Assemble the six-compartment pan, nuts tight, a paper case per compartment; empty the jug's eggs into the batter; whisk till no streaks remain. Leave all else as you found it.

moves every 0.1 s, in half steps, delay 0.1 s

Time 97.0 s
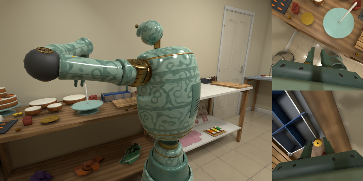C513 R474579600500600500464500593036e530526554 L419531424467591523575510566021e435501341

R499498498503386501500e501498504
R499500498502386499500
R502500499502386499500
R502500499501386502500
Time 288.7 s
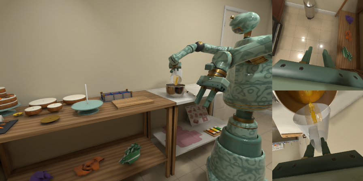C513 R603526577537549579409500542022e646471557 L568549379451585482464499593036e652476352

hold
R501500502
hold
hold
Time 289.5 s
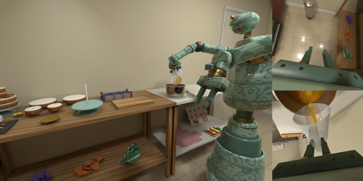C513 R603526578537549579409500542022e645472557 L568549379451585482464499593036e652476352

hold
hold
hold
hold
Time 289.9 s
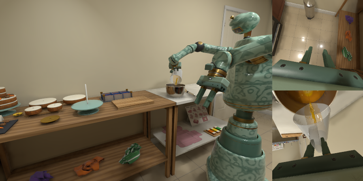C513 R603526578537549579409500542022e645472557 L568549379451585482464499593036e652476352

hold
hold
hold
hold
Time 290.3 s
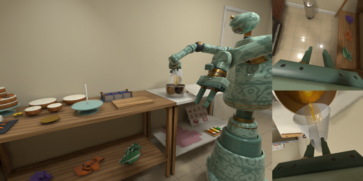C513 R603526578537549579409500542022e645472557 L568549379451585482464499593036e652476352

hold
hold
hold
hold
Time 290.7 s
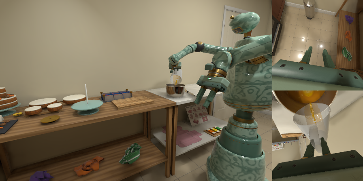C513 R603526578537549579409500542022e645472557 L568549379451585482464499593036e652476352

hold
hold
hold
hold
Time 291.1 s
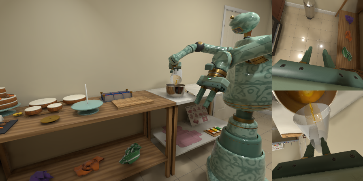C513 R603526578537549579409500542022e645472557 L568549379451585482464499593036e652476352

hold
hold
hold
hold
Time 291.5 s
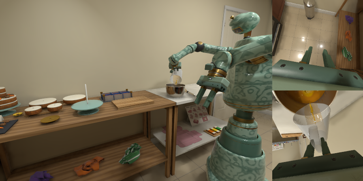C513 R603526578537549579409500542022e645472557 L568549379451585482464499593036e652476352

hold
hold
hold
hold
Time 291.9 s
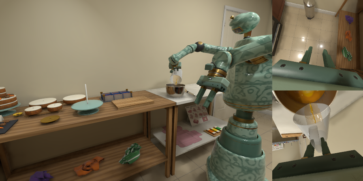C513 R603526578537549579409500542022e645472557 L568549379451585482464499593036e652476352

hold
hold
hold
hold
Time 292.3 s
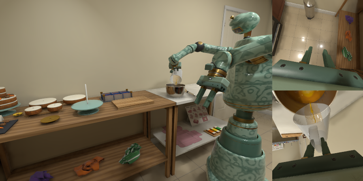C513 R603526578537549579409500542022e645472557 L568549379451585482464499593036e652476352

hold
hold
hold
hold
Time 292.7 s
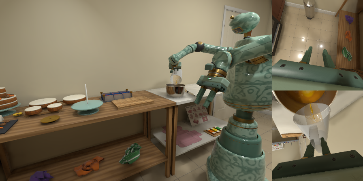C513 R603526578537549579409500542022e645472557 L568549379451585482464499593036e652476352

hold
hold
R512494523487500504500
R525492549470500512500
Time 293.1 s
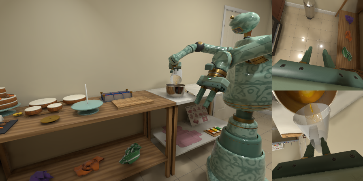C513 R603526578536550579409500542022e647471561 L568549379451585482464499593036e652476352

R535492573458502520500
R539494586451502523500e590510645
R542498589447500524500
R543504591446500526500
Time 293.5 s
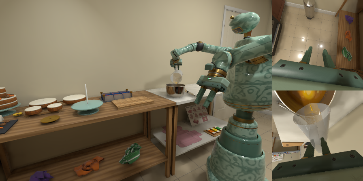C513 R610525594526578556409500542022e666472591 L568549380451585482464499593036e652476352

R543510591446500526500
R542516594447500524500
R540522594449500523500
R539524592453502522500
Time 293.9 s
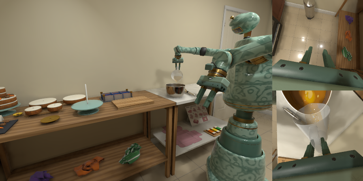C513 R620528614509598519409500542022e688484609 L568549379451585482464499593036e652476352

R536524585453504524500
R527518569454506526500
R506508532456516525500
R486498496460528526500
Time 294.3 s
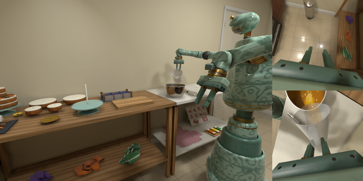C513 R627533631490598482411500546022e697492612 L568549380451585482464499593036e652476352

R472490484461536528500
R467488490463538527500
R466500505465540528500
R466518518470542531500
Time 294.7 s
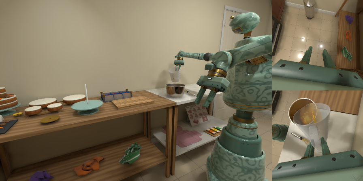C513 R619533629458582461430499572022e703497614 L568549379451585482464499593036e652476352

R467538534475546532500
R473554551480550528500
R483568569487552523500
R492578577492552520500e521536499
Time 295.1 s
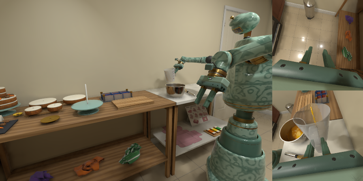C513 R613542638432566468457499590022e710506614 L568549379451585482464499593036e652476352

R500582576494546515500e511534494
R507582567499538509500e501542491
R508578544499526504500e492546490
R504572518498512501500e485546486
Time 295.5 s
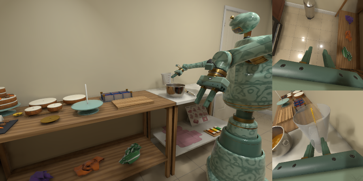C513 R614559654419558490488499599022e711514612 L568549380451585482464499593036e652476352

R501564504500504500500
R499552498
R499536498
R499524496
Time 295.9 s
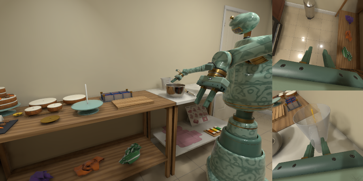C513 R614572656419558493491499600022e707521609 L568549380451585482464499593036e652476352

R501512497
hold
hold
hold
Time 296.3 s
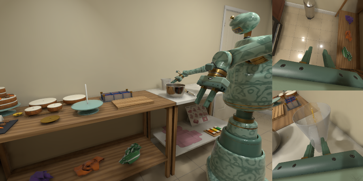C513 R614574655418557493491499600022e707522609 L568549379451585482464499593036e652476352

hold
hold
R500502500499500498500
hold
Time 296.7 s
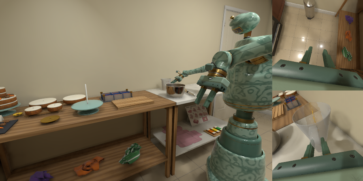C513 R614574655418557493491499600022e707522609 L568549379451585482464499593036e652476352

hold
hold
hold
hold
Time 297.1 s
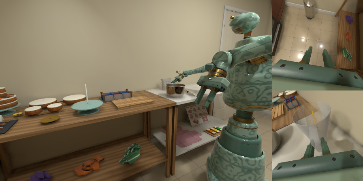C513 R614574655418557493491500600022e706522609 L568549379451585482464499593036e652476352

hold
hold
hold
hold
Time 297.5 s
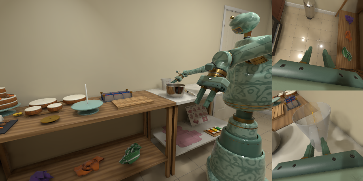C513 R614574655418557493491500600022e706522609 L568549379451585482464499593036e652476352

hold
hold
hold
R500502500499500498528
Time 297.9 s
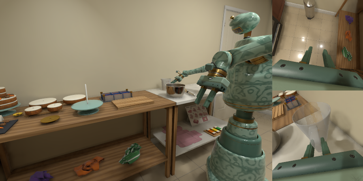C513 R614574655418557493491500600022e706522609 L568549379451585482464499593036e652476352

hold
R498498501
hold
R506494500
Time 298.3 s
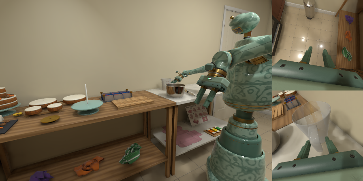C513 R614574655418557492491500600050e706522609 L568549379451585482464499593036e652476352

R530480503
R556462503502500499500
R569454492507494496500
R567462474515486489500
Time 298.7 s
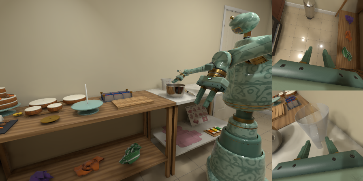C513 R622569656419558493490499600050e719517612 L568549380451585482464499593036e652476352

R551484437530474477500
R533506403544464467500
R526516388550456460500
R527518384554454459500
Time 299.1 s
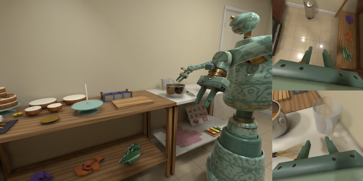C513 R632567640433574494468478592050e732506613 L568549379451585482464499593036e652476352

R529518385554454459500
R528516387554454459500
R529516389555454456500
R527514392556454458500
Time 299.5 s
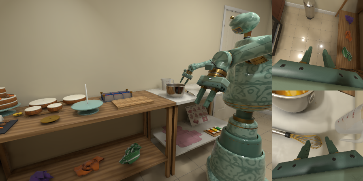C513 R639571615459591510431462561050e730506613 L568549379451585481464499593036e652476352

R526512393556454458500
R524510395554456459500
R526508393555456456500
R524506393556456458500
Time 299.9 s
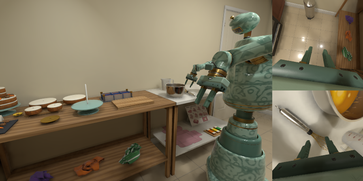C513 R645573592480591537406471519050e711517611 L568549379451585481464499593036e652476352

R517506399553456462500
R512510414546462466500e339488448
R506528454533474479500e385478458
R499544492518488490500e451502474
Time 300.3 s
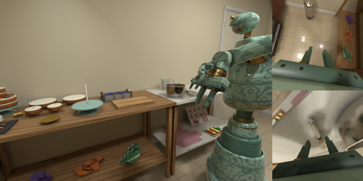C513 R648576573486577563401496484050e682518602 L568549379451585481464499593036e652476352

R499534503504496494500e488512489
R501512502501498497500
hold
hold
